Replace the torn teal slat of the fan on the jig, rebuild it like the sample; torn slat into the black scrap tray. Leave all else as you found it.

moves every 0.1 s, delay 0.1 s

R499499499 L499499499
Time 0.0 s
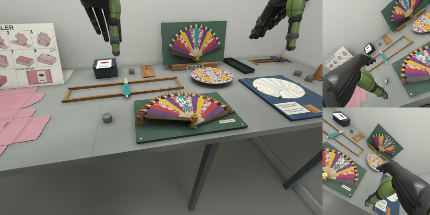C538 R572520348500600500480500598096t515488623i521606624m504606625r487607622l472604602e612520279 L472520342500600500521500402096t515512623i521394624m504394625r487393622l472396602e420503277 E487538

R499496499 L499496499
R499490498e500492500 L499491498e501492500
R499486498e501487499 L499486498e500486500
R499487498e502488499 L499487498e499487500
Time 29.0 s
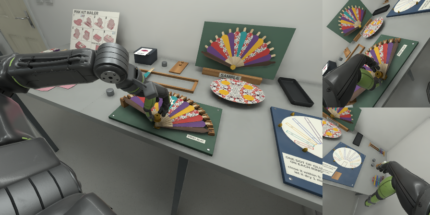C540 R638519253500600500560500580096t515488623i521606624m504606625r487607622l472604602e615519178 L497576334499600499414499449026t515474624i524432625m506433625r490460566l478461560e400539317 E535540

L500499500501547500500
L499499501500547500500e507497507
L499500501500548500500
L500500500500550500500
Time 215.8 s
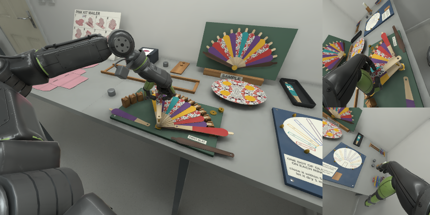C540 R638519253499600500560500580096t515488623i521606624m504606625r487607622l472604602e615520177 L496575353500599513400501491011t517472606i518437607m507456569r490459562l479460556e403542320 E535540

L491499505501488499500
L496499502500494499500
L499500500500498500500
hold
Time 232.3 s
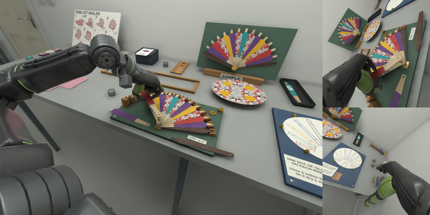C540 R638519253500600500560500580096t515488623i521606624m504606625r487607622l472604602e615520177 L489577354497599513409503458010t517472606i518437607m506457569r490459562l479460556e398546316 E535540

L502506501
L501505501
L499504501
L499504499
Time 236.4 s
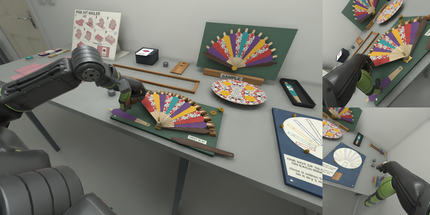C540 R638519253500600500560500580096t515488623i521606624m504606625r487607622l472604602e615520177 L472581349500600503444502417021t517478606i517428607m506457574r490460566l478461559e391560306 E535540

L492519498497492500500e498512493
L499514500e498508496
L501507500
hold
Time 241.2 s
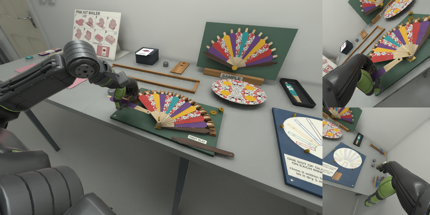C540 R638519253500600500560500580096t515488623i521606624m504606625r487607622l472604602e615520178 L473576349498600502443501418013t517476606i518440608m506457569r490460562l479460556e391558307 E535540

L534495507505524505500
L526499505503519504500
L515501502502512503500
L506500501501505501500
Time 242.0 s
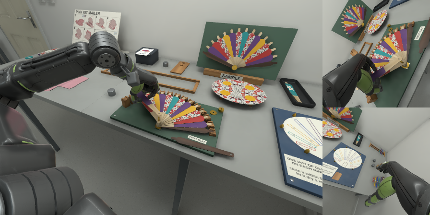C540 R638519253500600500560500580096t515488623i521606624m504606625r487607622l472604602e615520177 L486574352492599510418499442013t517476606i518440608m506457569r490460562l479460556e399546317 E535540

L499507498
L500508500500501500500
L501507502
L500505502
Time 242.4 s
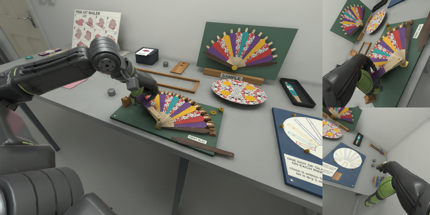C540 R638519253500600500560500580096t515488623i521606624m504606625r487607622l472604602e615520177 L486578352492599511418500443013t517476606i518440608m506457569r490460562l479460556e398547316 E535540

L499504501
L500503499
L501503497
L500503499
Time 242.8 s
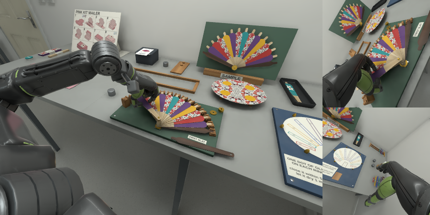C540 R638519253500600500560500580096t515488623i521606624m504606625r487607622l472604602e615520177 L486579352492599511418500443013t517476606i518440608m506457569r490460562l479460556e398547316 E535540

L499504501
L499503501
L500502499
hold
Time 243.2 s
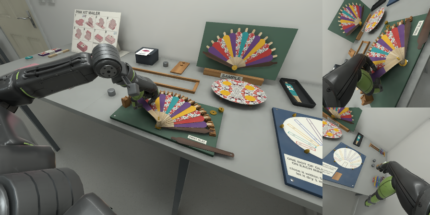C540 R638519253500600500560500580096t515488623i521606624m504606625r487607622l472604602e615520177 L486581352492599511418500443013t517476606i518440608m506457569r490460562l479460556e398548315 E535540

hold
hold
L499500500496499497500
L499501500492499494500
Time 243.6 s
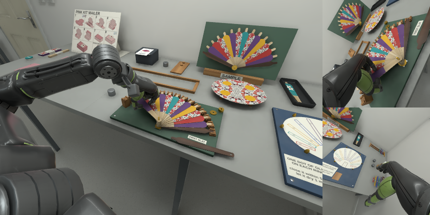C540 R638519253500600500560500580096t515488623i521606624m504606625r487607622l472604602e615520177 L486581352494599509418500443013t517476606i518440608m506457569r490460562l479460556e397548315 E535540

L500501501493501495500
L501501502496503497500
L500501500498500498500
L498501498499496499500
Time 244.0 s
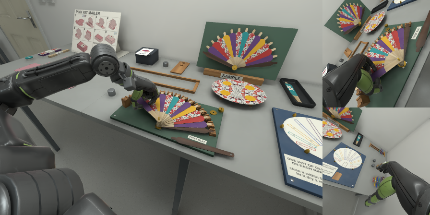C540 R638519253500600500560500580096t515488623i521606624m504606625r487607622l472604602e615520177 L486582352499600501417500444013t517476606i518440608m506457569r490460562l479460556e396550314 E535540

L499500499499499499500
L501500502498503499500
L501501501499501499500
L499502499500498499500
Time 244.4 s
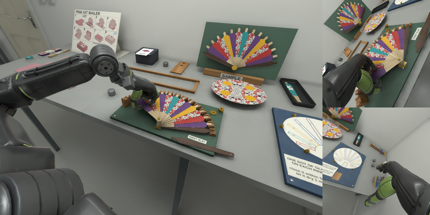C540 R638519253500600500560500580096t515488623i521606624m504606625r487607622l472604602e615520177 L486583352501600499417500444013t517476606i518440608m506457569r490460562l479460556e396550314 E535540

L499502499501498501500
L500502499502500502500t499499500r500500499
L501501499502501502500t499500500i500501500
Lt500501500i500499500r500500501
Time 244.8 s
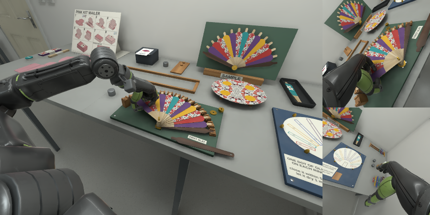C540 R638519253500600500560500580096t515488623i521606624m504606625r487607622l472604602e615520177 L486584352499600501418500443013t517476607i518440608m506457569r490460562l479460556e396550314 E535540

L500499500t500504500i499496500r500500501
Lt500506500i499494500
Lt500503500i499489500m500500502r500500501l500500501
Lt500499500m500500504r500500502l500501502
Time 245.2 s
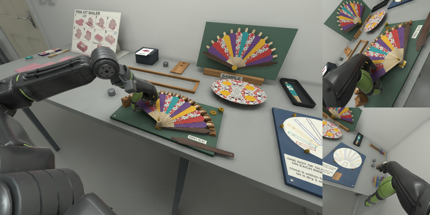C540 R638519253500600500560500580096t515488623i521606624m504606625r487607622l472604602e615520177 L486584352499600501418500443021t517481607i517434608m506457570r490460563l479460556e396550314 E535540

Ll500501503
Lm500500503r500500502
hold
hold
L503491497
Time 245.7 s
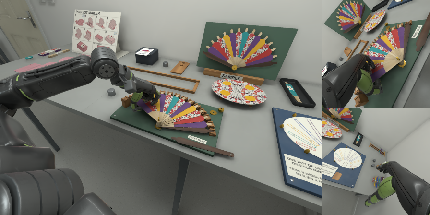C540 R638519253500600500560500580096t515488623i521606624m504606625r487607622l472604602e615520177 L486584352499600501418500443021t517478607i517428608m506457574r490460565l478461559e396550314 E535540

L508483493500498500500t500498500i500501500
L520485484500493500500t500498499i500503499m500500499r500500499l500500499
L532492474500489500500t500497500i500503500m500499500r500500501l500500501
L539497468500488500500t500498499i500502499m500500499r499500500l501500500
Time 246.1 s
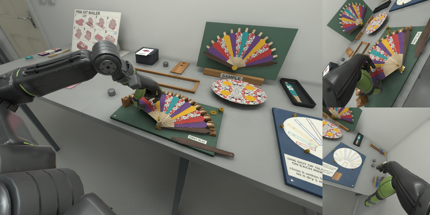C540 R638519253500600500560500580096t515488623i521606624m504606625r487607622l472604602e615520177 L492579347499600501422500437019t517477606i517430608m506457574r490460565l478461559e402544319 E535540

L541499467500487499500t500499500i500501500m500500501r500500501e539466526
L541500467499486499500i500502500m500500499r500500499e547460525
L541499467499486499500t500501500i500500501m500500501r500500501e557459523
L541499466499487499500t500500501e565462519
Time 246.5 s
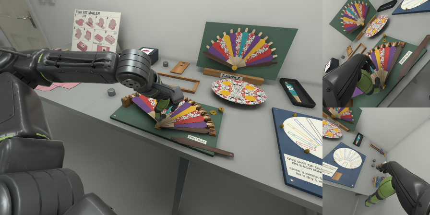C540 R638519253500600500560500580096t515488623i521606624m504606625r487607622l472604602e615520177 L510578332499600501436500423016t517475606i517432608m506457573r490460565l479461559e422527330 E535540

L540501466500487499500i500499500r500500501l500500501e570464513
L538506468500487500500e572470507
L534511472499488499500e568481502
L520517483499493499500e544495501
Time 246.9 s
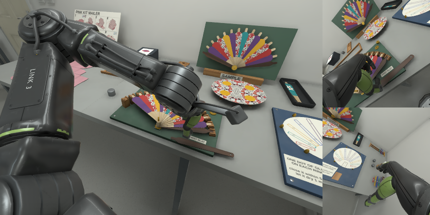C540 R638519253500600500560500580096t515488623i521606624m504606625r487607622l472604602e615520177 L527580318499600501452500412017t517475607i517431608m506457574r490460566l479461560e453515333 E535540

L506519494
L499514499
L498507500
hold
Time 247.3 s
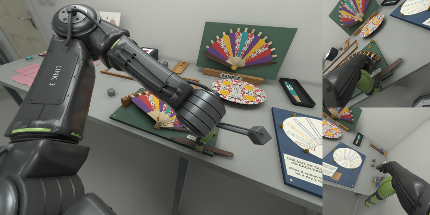C540 R638519254500600500560500580096t515488623i521606624m504606625r487607622l472604602e614519178 L530587315500600500455500410017t517475607i517431608m506457574r490460566l479461560e458517334 E535540

L500500499
hold
hold
hold
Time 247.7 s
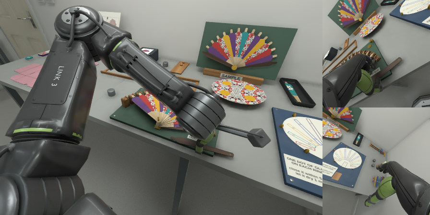C540 R638519253499600500560500580096t515488623i521606624m504606625r487607622l472604602e614520177 L530588315500600500455500411017t517475607i517431608m506457574r490460566l479461560e459517334 E535540

hold
hold
L498499500
L497499501
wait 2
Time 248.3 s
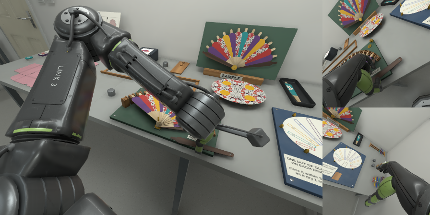C540 R638519253499600500560500580096t515488623i521606624m504606625r487607622l472604602e614520177 L530587315500600500455500411017t517475607i517431608m506457574r490460566l479461560e458517334 E535540

hold
L500505500500496500500
L501510501500494500500
L501511501500496500500
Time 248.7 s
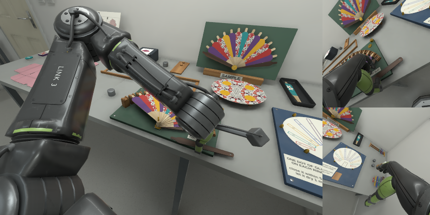C540 R638519253499600500560500580096t515488623i521606624m504606625r487607622l472604602e615520177 L530589315500600500459500409017t517475607i517431608m506457574r490460566l479461560e461518334 E535540

L499508501
hold
Lt500500499
hold
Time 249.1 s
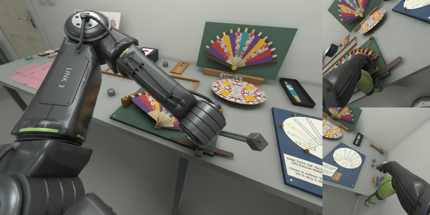C540 R638519253499600500560500580096t515488623i521606624m504606625r487607622l472604602e614520178 L530592316500600500461500408017t517475607i517431608m506457574r490460566l479461560e462519335 E535540

L499500500t501495499i500505500
Lt501495500
hold
Li500505500
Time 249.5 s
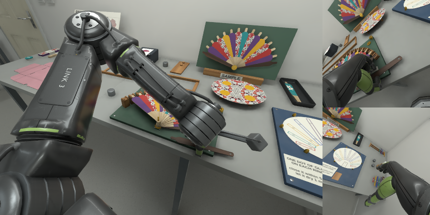C540 R638519253499600500560500580096t515488623i521606624m504606625r487607622l472604602e614520177 L530592316500600500461500408010t517471606i517435608m506457574r490460566l479461560e462519335 E535540

Lt500499500i501505500
Lt500503500i501505500
Li501505500
Li501505500
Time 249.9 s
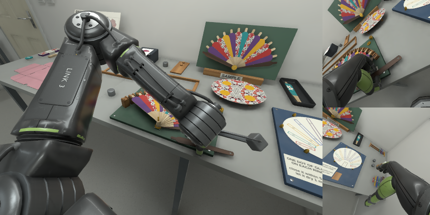C540 R638519253499600500560500580096t515488623i521606624m504606625r487607622l472604602e614520177 L530592315500600500461500408009t517472606i519441608m506457574r490460566l479461560e462519335 E535540

Li500505500
Li500501500
Lt500497499i500501498m500500499r500500498l500500499
Lm500500497r500500497l500500498
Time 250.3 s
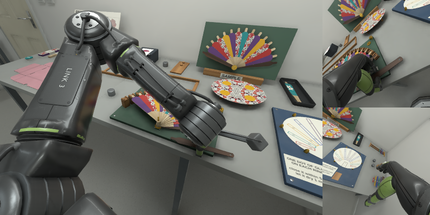C540 R638519253499600500560500580096t515488623i521606624m504606625r487607622l472604602e614520177 L530592315500600500461500408009t517474607i519443609m506457574r490460566l479461560e462519335 E535540

Li500502499l500500497
Lm500500497r500500497
Lm500500498r500499498l500499498
Lm500500498
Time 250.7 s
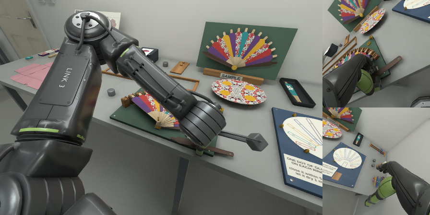C540 R638519253499600500560500580096t515488623i521606624m504606625r487607622l472604602e614520177 L530592315500600500461500408008t518472607i518442609m506457570r490459562l479460557e462519335 E535540

hold
L499498500
L499494500
L499488500
L499482500
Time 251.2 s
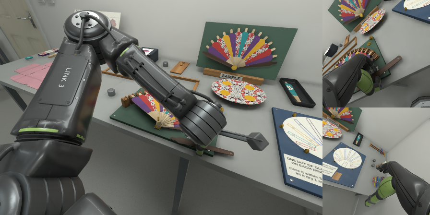C540 R638519253499600500560500580096t515488623i521606624m504606625r487607622l472604602e614520177 L530591315499600500461500408008t518472607i518442609m506457569r490459562l478460556e461518335 E535540

L499478500
L498476500
L498481500e494489494
L499491500
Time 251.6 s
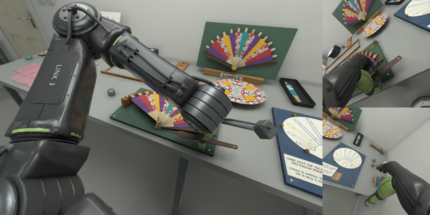C540 R638519253499600500560500580096t515488623i521606624m504606625r487607622l472604602e614520177 L530581315500600500461500408008t518472607i518442609m506457569r490459562l478460556e458513332 E535540

hold
hold
hold
L492493505501501500500
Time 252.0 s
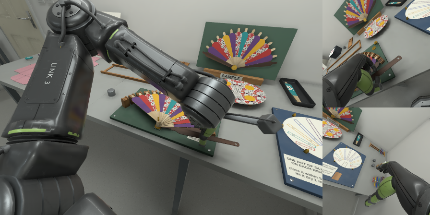C540 R638519253499600500560500580096t515488623i521606624m504606625r487607622l472604602e614520177 L530581315500600500461500408008t518472607i518442609m506457569r490459562l478460556e458513332 E535540

L485487510501503501500
L476484515501505501500
L469485520501507502500
L464490524502508502500
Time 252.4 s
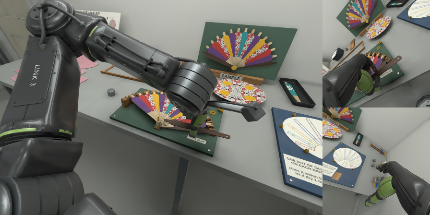C540 R638519253499600500560500580096t515488623i521606624m504606625r487607622l472604602e614520178 L521575322498600502454500411008t518472607i518442609m506457569r490459562l478460556e442516332 E535540

L462495526502509503500
L461499526502510503500e445527488
L460500527502509503500e447530484
L460500527502509503500e452534482
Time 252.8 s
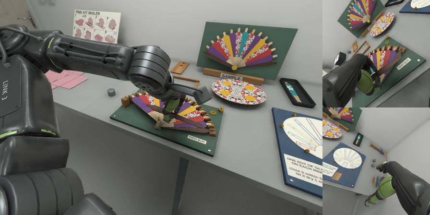C540 R638519253499600500560500580096t515488623i521606624m504606625r487607622l472604602e615520177 L505574334494600505442501418008t518472607i518442609m506457569r490459562l478460556e418528328 E535540

L461500526502509504500e457535481
L462500526502509504500e464532479
L464500524502509503500
L472500519501507502500
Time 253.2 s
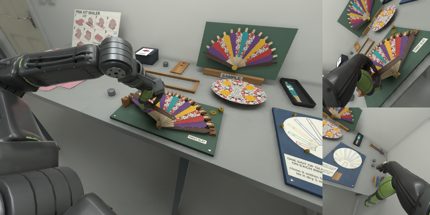C540 R638519253499600500560500580096t515488623i521606624m504606625r487607622l472604602e615520177 L488574346491599509432500427008t518472607i518442609m506457569r490459562l478460556e401542319 E535540

L480500514501505502500
L489500508
L496499503501501501500
L499499501
